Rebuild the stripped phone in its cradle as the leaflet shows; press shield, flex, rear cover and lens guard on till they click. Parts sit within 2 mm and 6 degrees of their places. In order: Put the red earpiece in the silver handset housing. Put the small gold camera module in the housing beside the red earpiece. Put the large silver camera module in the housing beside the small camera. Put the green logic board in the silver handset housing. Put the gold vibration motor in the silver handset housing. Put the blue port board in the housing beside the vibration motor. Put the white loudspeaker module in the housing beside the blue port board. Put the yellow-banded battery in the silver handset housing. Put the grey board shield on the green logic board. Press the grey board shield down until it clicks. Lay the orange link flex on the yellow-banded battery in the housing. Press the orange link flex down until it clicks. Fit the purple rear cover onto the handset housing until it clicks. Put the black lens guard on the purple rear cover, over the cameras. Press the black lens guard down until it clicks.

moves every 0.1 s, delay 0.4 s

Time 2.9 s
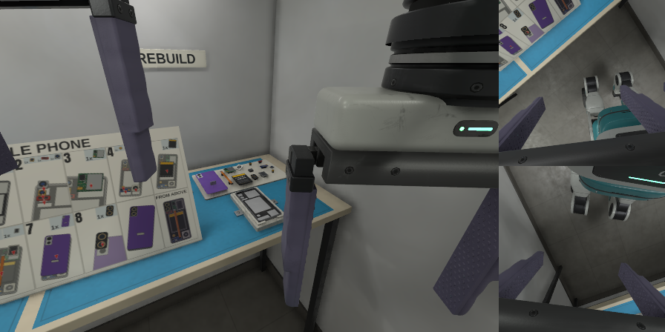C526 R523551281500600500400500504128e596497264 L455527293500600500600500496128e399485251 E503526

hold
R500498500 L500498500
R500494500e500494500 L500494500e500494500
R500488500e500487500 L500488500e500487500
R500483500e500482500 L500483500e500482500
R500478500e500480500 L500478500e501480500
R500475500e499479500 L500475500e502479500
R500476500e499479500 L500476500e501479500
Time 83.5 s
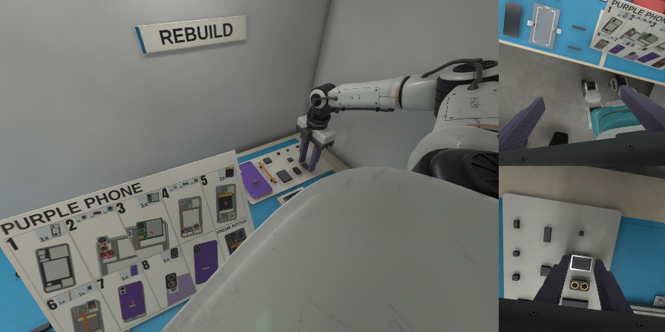C544 R548640390500600500548500412042e587543333 L419519234500600500562500578128e420478164 E449544

hold
hold
hold
hold
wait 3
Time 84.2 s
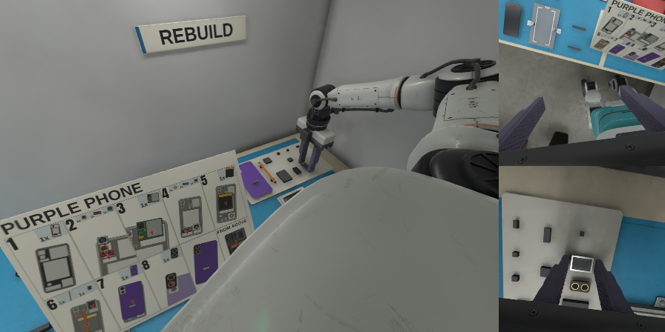C544 R548640390500600500548500412036e586543333 L419519234500600500562500578128e420478164 E449544

R500494500
R499487497
R496482486
R493481473e518505482
R489487459e521507479
R486494450
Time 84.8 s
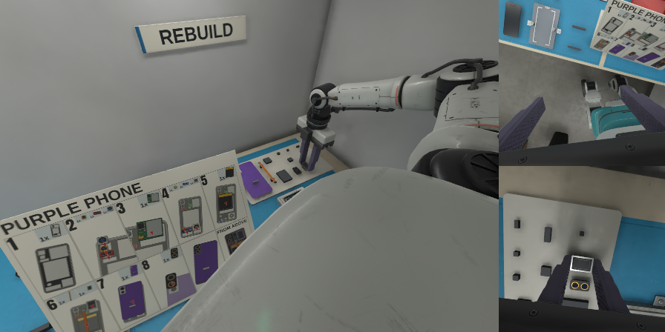C544 R548638390500600500548500412036e587543333 L419519234500600500562500578128e420478164 E449544

R486499448
R487502452
R490506461
R493510471e505503493
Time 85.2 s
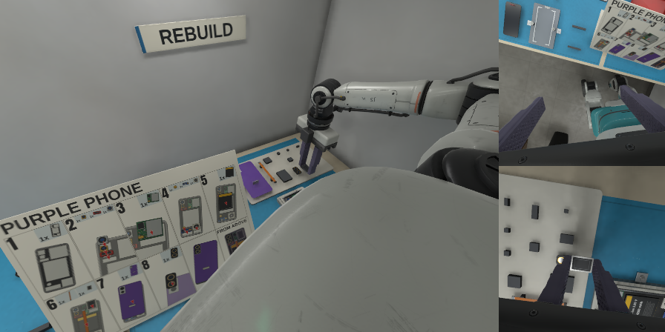C544 R544632376500600500548500412036e594544326 L419519234500600500562500578128e420478164 E449544

R496511483e502504497
R497509492e499501501
R499506497e499498502
hold
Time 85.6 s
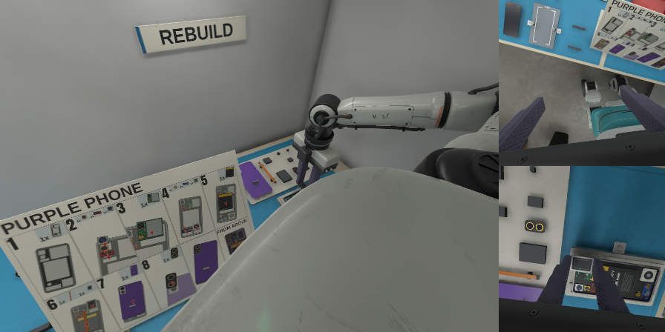C544 R539634356500600501548500412036e601545319 L419519234500600500562500578128e420478164 E449544

hold
hold
hold
R500502500
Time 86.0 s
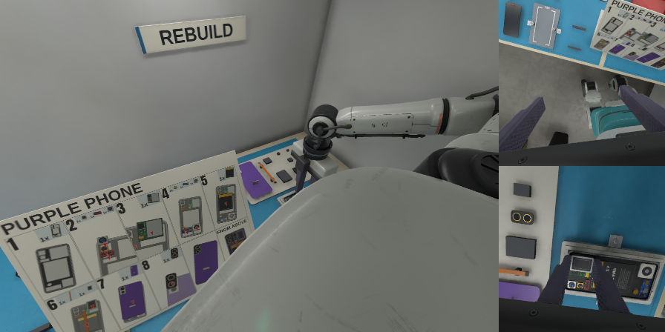C544 R538637354500600500548500412036e600545319 L419519234500600500562500578128e420478164 E449544

R500503500
R500503500
R500502500
hold
hold
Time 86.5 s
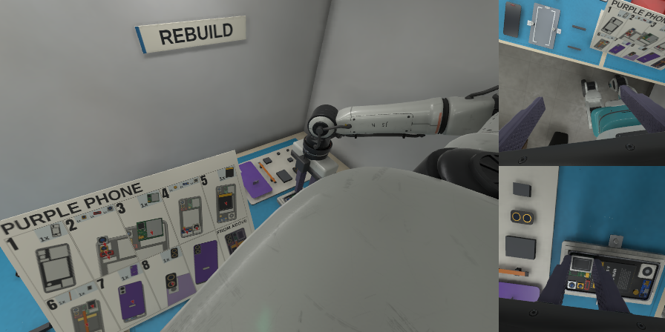C544 R538637354500600500548500412036e600545319 L419519234500600500562500578128e420478164 E449544

R500500501
hold
R500500500
hold
R500500500500500500504
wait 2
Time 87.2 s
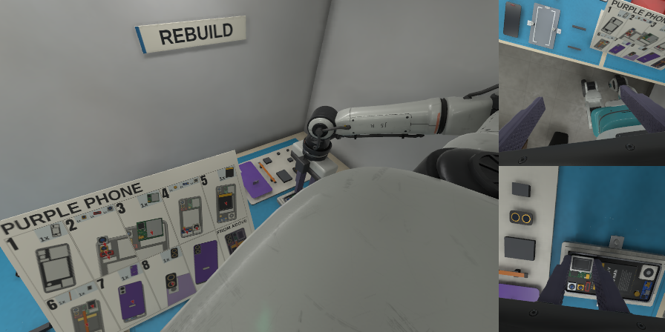C544 R538638354500600500548500412036e600545320 L419519234500600500562500578128e420478164 E449544

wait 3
R500499500
R500498500
hold
hold
R500500500500500500460
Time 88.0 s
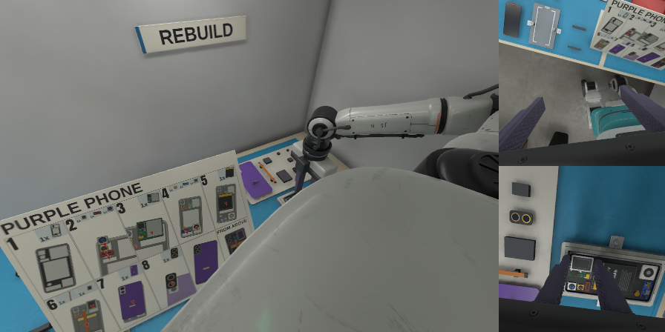C544 R538638354500600500548500412040e600545320 L419519234500600500562500578128e420478164 E449544

hold
hold
hold
hold
hold
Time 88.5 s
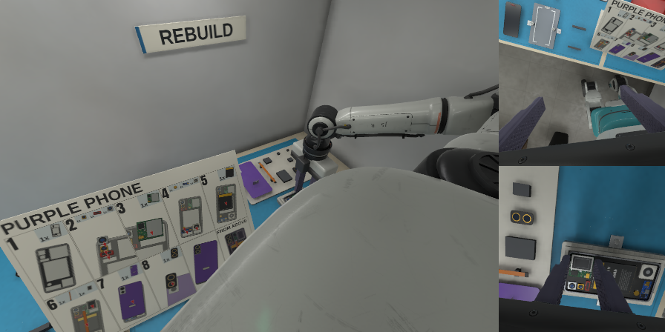C544 R538637354500600500548500412040e600545320 L419519234500600500562500578128e420478164 E449544

hold
R500501500
R500503500
R500504500
R500505500
R500505500
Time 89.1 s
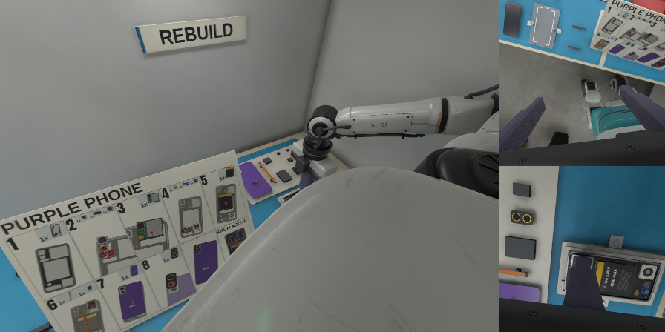C544 R538637354500600500548500412000e600545320 L419519234500600500562500578128e420478164 E449544

R500507500
R500508500
R500509500
R500508500
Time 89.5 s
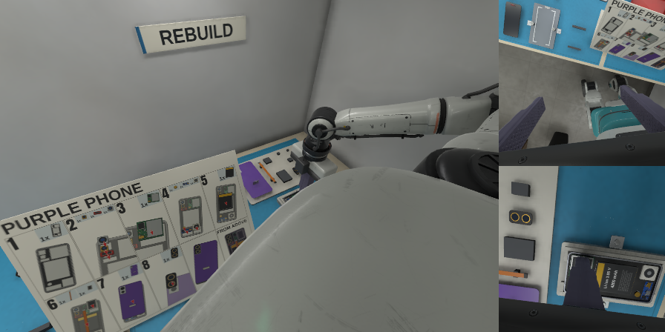C544 R538638355500600500548500412000e600545320 L419519234500600500562500578128e420478164 E449544

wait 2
R500505500
R500501500
R500493500
R498484502500498500500
R494478506500489500500
